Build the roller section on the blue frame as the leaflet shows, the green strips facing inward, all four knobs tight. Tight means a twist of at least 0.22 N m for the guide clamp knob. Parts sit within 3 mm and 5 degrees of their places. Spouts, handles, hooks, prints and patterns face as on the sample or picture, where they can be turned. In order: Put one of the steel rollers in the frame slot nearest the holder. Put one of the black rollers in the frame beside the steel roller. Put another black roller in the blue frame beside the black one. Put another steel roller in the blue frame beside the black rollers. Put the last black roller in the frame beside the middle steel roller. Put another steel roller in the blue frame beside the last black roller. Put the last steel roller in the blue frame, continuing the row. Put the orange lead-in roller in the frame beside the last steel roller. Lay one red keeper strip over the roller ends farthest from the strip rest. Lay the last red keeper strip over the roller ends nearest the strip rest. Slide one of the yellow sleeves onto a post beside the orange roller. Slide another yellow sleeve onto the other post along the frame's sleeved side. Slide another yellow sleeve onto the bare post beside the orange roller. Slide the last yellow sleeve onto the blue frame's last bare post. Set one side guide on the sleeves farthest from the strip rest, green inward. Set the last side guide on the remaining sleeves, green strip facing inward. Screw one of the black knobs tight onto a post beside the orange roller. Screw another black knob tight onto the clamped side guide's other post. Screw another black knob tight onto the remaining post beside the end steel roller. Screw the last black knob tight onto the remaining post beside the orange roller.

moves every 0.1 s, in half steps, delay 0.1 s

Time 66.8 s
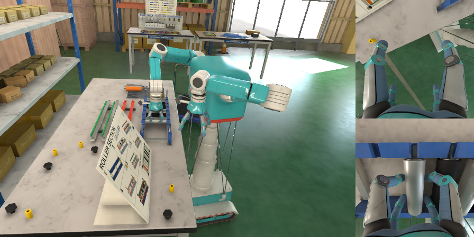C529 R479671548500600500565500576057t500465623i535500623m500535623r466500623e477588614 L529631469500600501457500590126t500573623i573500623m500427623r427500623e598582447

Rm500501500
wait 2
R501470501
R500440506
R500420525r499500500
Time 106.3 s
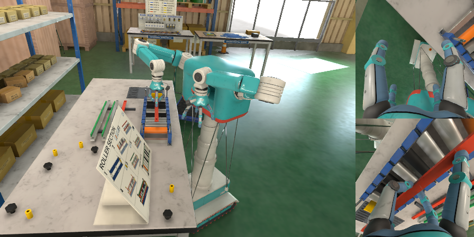C529 R481649569499600500400499493014t500487622i591500613m500514622r408500613e447585632 L533635497500600500400500493126t500573623i573500623m500427623r427500623e593577454

R555504504 L444504548500464500500
R530502504 L445504550500464500500
L444504551499462501500e425488530
L445504550499462501500e428486536
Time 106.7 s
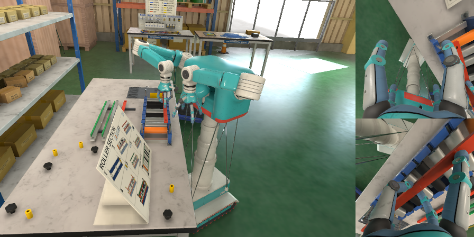C529 R491650570500600500400500493014t500487622i591500613m500514622r408500613e448585626 L521636507500600500406501467126t500573623i573500623m500427623r427500623e576576458

L444504548500464500500
L444504548501464501500
L444504548501464501500
L447502548500466500500
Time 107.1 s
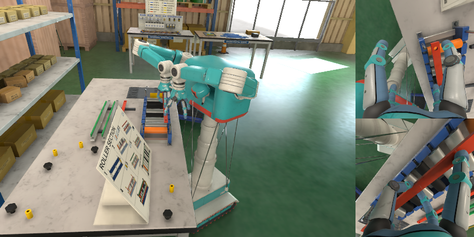C529 R491650570500600500400500493014t500487622i591500613m500514622r408500613e448585626 L508638517500600500418500442126t500573623i573500623m500427623r427500623e560574466

L452502545500468500500
L462502536499474501500
L473502524499480501500
L486500514
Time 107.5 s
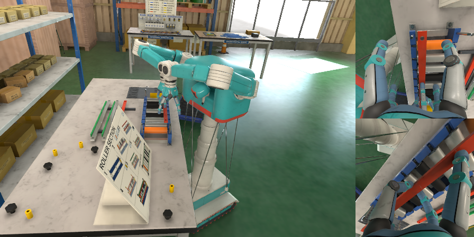C529 R490650570500600500400500493014t500487622i591500613m500514622r408500613e448585626 L498639526500600500432500426126t500573623i573500623m500427623r427500623e549574475

hold
L501496501501500501500
L503496500
R504496501
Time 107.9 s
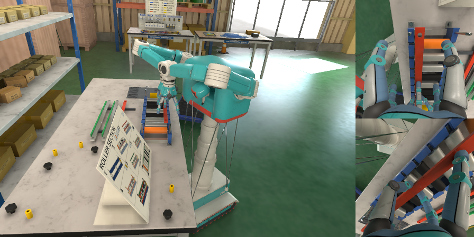C529 R491650570500600500400500493014t500487622i591500613m500514622r408500613e448585626 L497639527500600500435500424126t500573623i573500623m500427623r427500623e547574476

R518498501
R533498501
R534502503500502500500
R528504503e504494484
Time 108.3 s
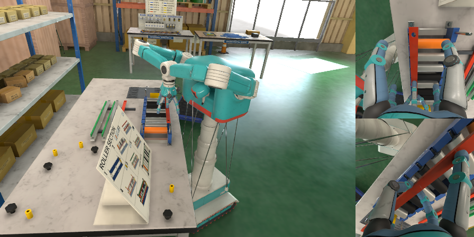C529 R495650570500600500400500493014t500487622i591500613m500514622r408500613e448584624 L497639527500600500435500424126t500573623i573500623m500427623r427500623e547574476

R516506504
R504506501
R500506500500498500500
R499506501
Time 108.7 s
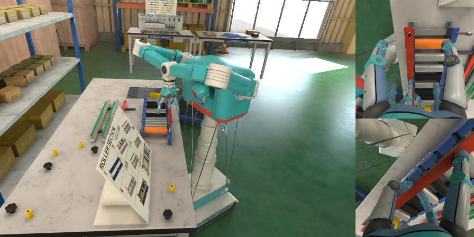C529 R497652570500600500400500494014t500487622i591500613m500514622r408500613e449584622 L497639527500600500435500424126t500573623i573500623m500427623r427500623e547574476

R499506501
R500506500
R500504500
R503502500
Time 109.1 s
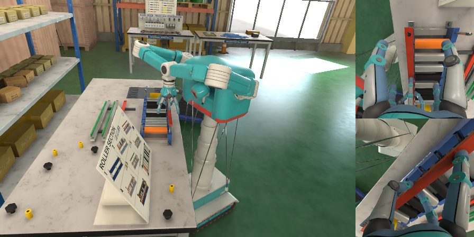C529 R497654570500600500400500493014t500487622i591500613m500514622r409500613e449586621 L497639527500600500435500424126t500573623i573500623m500427623r427500623e547574476

hold
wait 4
R501494501
hold
hold
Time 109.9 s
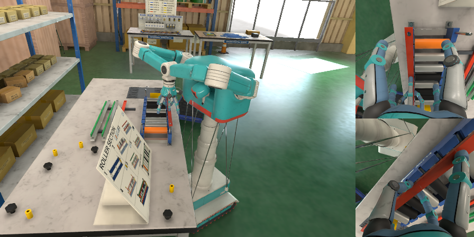C529 R497655570500600500400500493014t500487622i591500613m500514622r409500613e449586621 L497639527500600500435500424126t500573623i573500623m500427623r427500623e547574476

hold
R506498503499500510500
R508500503497500517500
R508504500499500513500
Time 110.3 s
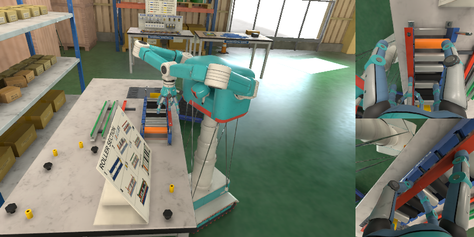C529 R497655570497600500400497493014t500487622i591500613m500514622r409500613e449585620 L497639527500600500435500424126t500573623i573500623m500427623r427500623e547574476

R506508500500500506500
R504510501
R504508501
R504504501
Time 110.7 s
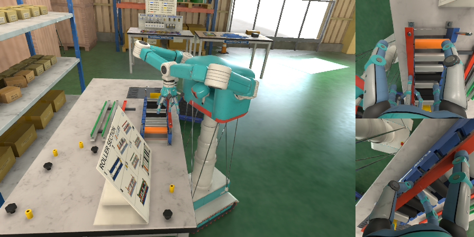C529 R497657570491600499401491493014t500488622i591500613m500515623r409500613e450585617 L497639527500600500435500424126t500573623i573500623m500427623r427500623e547574476

hold
hold
hold
R503510500501500493500
R501522501501500487500
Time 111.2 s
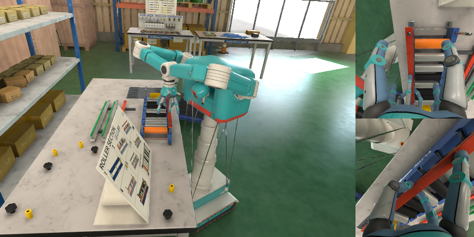C529 R497657570491600499401491493014t500488622i591500613m500515623r409500613e450586617 L497639527500600500435500424126t500573623i573500623m500427623r427500623e547574476

R500528500501500487500
R500528500501500490500
R501526499500500494500
R503522500
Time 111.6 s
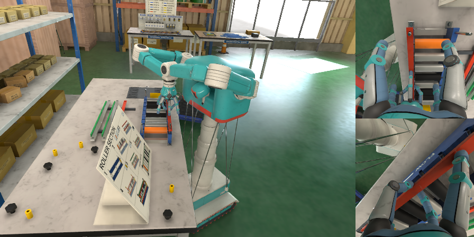C529 R497663570499600501400499493014t500488622i591500613m500515623r409500613e448591619 L497639527500600500435500424126t500573623i573500623m500427623r427500623e547574476

R503516500
R501512501
hold
Rt500522485m500470478r505500504
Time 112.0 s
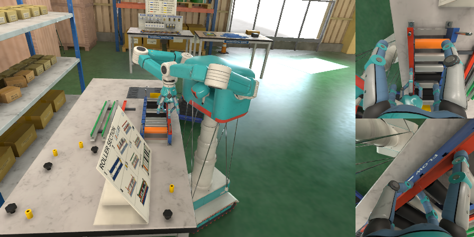C529 R497667570500600501400500493014t500488622i590500613m500515623r408500613e448595618 L497639527500600500435500424126t500573623i573500623m500427623r427500623e547574476

hold
hold
R503500500t500512493i497500502m500483491r503500502
Rt500499500i499500500m500499500r501500500
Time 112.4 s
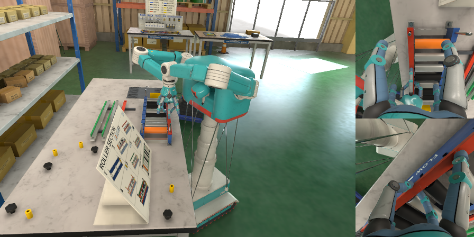C529 R497668570500600500400500493014t500488622i590500613m500515623r409500613e448595618 L497639527500600500435500424126t500573623i573500623m500427623r427500623e547574476

Rt500498500i499500500m500501500
Rt500498500i500500501m500502500r502500501
Rt500497499i499500501m500503499
Rt500494500m500506499
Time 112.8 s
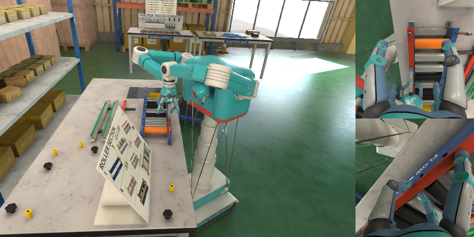C529 R497668570500600501400500493019t500485623i591500613m500517623r410500614e448595618 L497639527500600500435500424126t500573623i573500623m500427623r427500623e547574476

Rt500494501i502500498m500506500r495500496
Rt500495501i504500497m500504501
Ri506500495r495500495
Rr496500496
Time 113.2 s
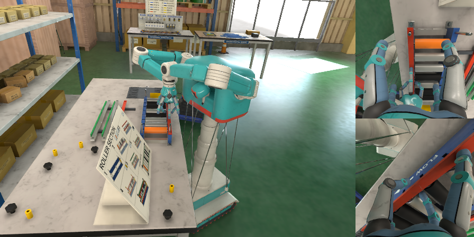C529 R497668570500600500400500493031t500479623i594500610m500523623r407500611e448595618 L497639527500600500435500424126t500573623i573500623m500427623r427500623e547574476

Rt500499500i501500499r496500496
Ri501500499r496500497
hold
hold
R501470501r499500499 L521494484
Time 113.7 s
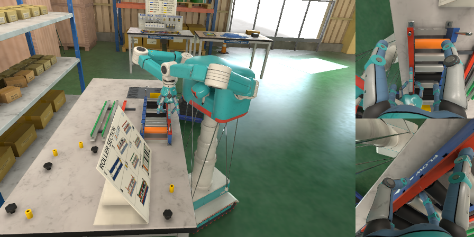C529 R497668570500600500400500493032t500477623i595500609m500523624r405500609e448595618 L497639527500600500435500424126t500573623i573500623m500427623r427500623e547574476

R500438500e503454514 L542492466
R493412499 L563490450
R480404500t500497500m500502500 L572490442
R449418497 L576488437
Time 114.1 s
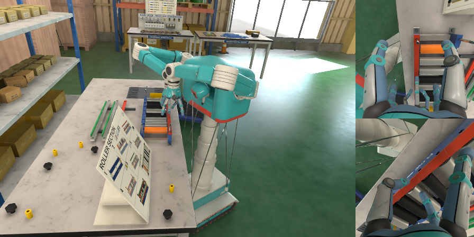C529 R496657570500600500400500493032t500477623i595500609m500523624r404500608e449587621 L505638520500600500435500424126t500573623i573500623m500427623r427500623e555574470

R419442496t500498500 L577488436e593492454
R401468495 L579488435
R395484495 L579488435
R392492492 L579488435
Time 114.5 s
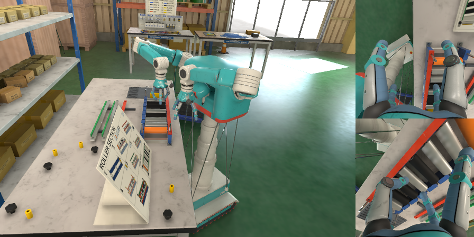C529 R481644569500600500400500493037t500475623i595500609m500525624r404500608e448582632 L521636507499600500435500424126t500573623i573500623m500427623r427500623e575572460

R392496492e494510528 L579488435
R391502493e496510518 L579488435499500499500
R392508495 L579488437
R395520495 L580490436
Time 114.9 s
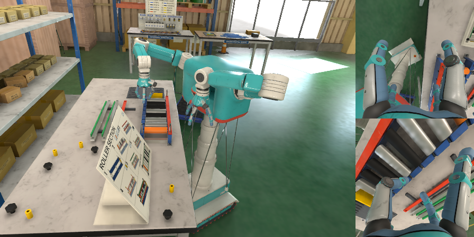C529 R458644567501600500400501493037t500475623i595500609m500525624r404500608e446585638 L538634493499600500435500424126t500573623i573500623m500427623r427500623e599574455

R400534493499500501500 L579490435
R405544493 L579488435
R411554493 L577488436
R425564496 L575488439
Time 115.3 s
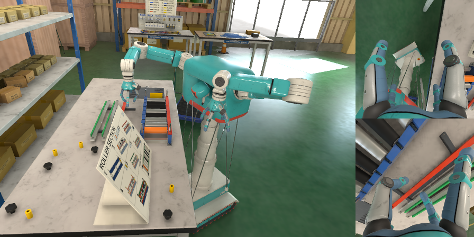C529 R436651565501600500400501493037t500475623i595500609m500525624r404500608e445592637 L555632479500600500435500424126t500573623i573500623m500427623r427500623e624578458

R445570496 L569490444
R470564499 L555490456
R492550500 L539492469
R499526501 L523496483
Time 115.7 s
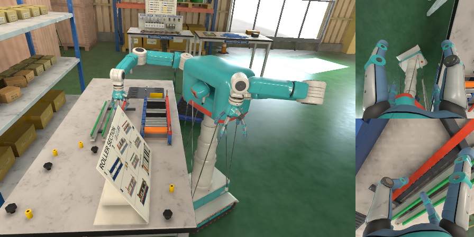C529 R424665564501600500400501493037t500475623i595500609m500525624r404500608e444601633 L569631467500600500435500424126t500573623i573500623m500427623r427500623e641582465

hold
hold
R503496500
R503500500
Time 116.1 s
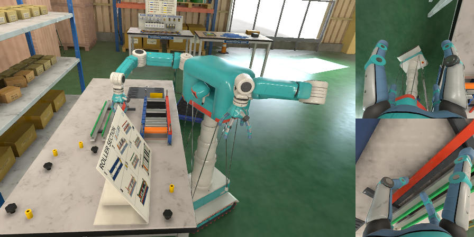C529 R423669564500600500400500493037t500475623i595500609m500525624r404500608e444602632 L572630465500600500435500424126t500573623i573500623m500427623r427500623e644582467

R501518501
R501536501
R501544501
R501538501
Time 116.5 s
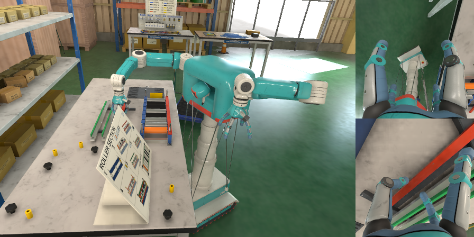C529 R423673564500600500400500493037t500475623i595500609m500525624r404500608e444605632 L572630465500600500435500424126t500573623i573500623m500427623r427500623e644582467

R503522500
hold
hold
Rt500505500i501500499m500495500
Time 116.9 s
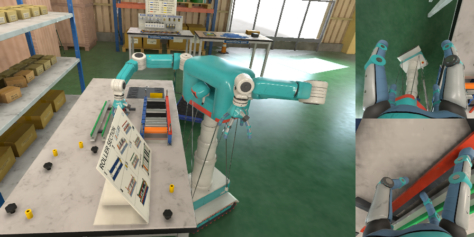C529 R424679564500600500400500493037t500475623i595500609m500525624r404500608e444608631 L572630465500600500435500424126t500573623i573500623m500427623r427500623e644582467

Rm500494500
Rt500505500m500494500
Rt500505500m500494500
Rt500505500m500494500
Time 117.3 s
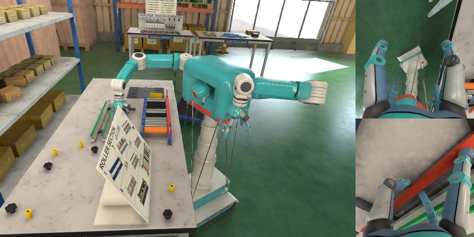C529 R424679564500600500400500493026t500480623i595500610m500520624r404500608e444608631 L572630465500600500435500424126t500573623i573500623m500427623r427500623e644582467

Rt500505500m500494500
Rt500505500m500493499
Rt500505500m500498499
R501498501t500505497i501500499m500490495r501500501
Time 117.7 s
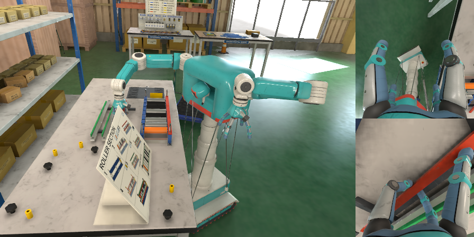C529 R424679564500600500400500493017t500485624i595500610m500515624r404500608e444608631 L572630465500600500435500424126t500573623i573500623m500427623r427500623e644582467

Rt500514491i499500501m500478486r504500503
Rt500521485i496500503m500467476r505500504
Rt500523484i494500505m500466474r505500504
Rt500522485i494500505m500467475r505500504
Rr505500504
Ri494500505r505500504
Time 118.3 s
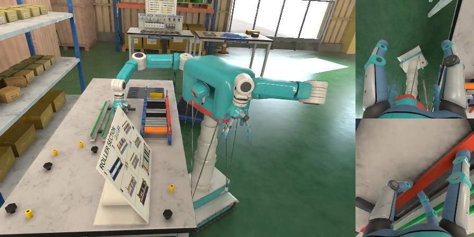C529 R424679564500600500400500493014t500487622i592500612m500514623r407500611e444608631 L572630465500600500435500424126t500573623i573500623m500427623r427500623e644582467

Ri493500505r505500504
hold
R501492501 L497498503
R501470501 L476498513
R500444500e500466503 L451500527
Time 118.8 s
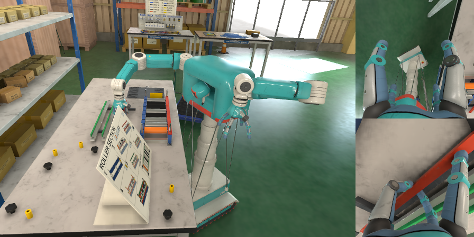C529 R424678565500600500400500493014t500487622i591500613m500514623r407500612e444608632 L571630465500600500435500424126t500573623i573500623m500427623r427500623e643582467

R500418500 L429502540
R504400501 L417504547e405478459
R518394501 L408504550
R538406504 L407504551
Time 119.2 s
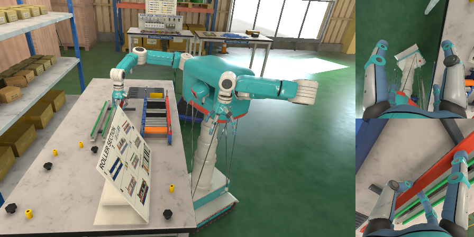C529 R424661564500600500400500493014t500487622i590500614m500514623r407500612e444599633 L555631473500600500435500424126t500573623i573500623m500427623r427500623e628579459

R565436505 L407506554
R589464507 L406504553
R599484508 L407504551e384488501
R591492508 L407504551e388488510
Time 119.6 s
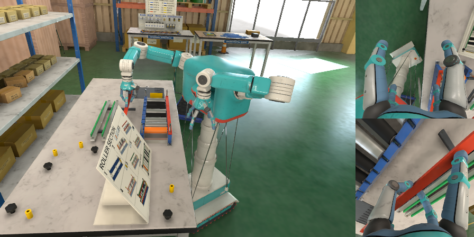C529 R439649566500600500400500493014t500487622i590500614m500514623r407500612e445591637 L534633484501600500435500424126t500573623i573500623m500427623r427500623e603576454

R575498507 L407504551
R552498504 L407506551
R528498503 L408504553
L408504553
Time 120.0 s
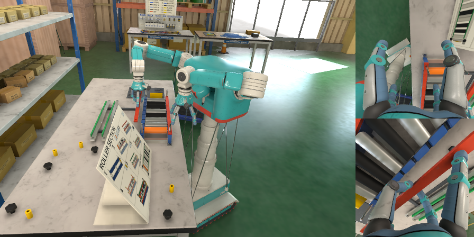C529 R453650567500600500400500493014t500487622i590500614m500514623r407500612e445589638 L514635495501600500435500424126t500573623i573500623m500427623r427500623e578574458

L407504551
L407504551
L408504553
L410504551
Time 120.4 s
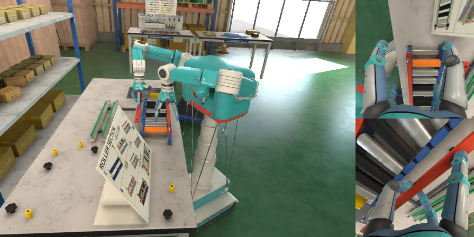C529 R453650567500600500400500493014t500487622i590500614m500514623r407500612e445589638 L493636506501600500435500424126t500573623i573500623m500427623r427500623e557576467

L410504551
L408504550
L413504549
L418504546
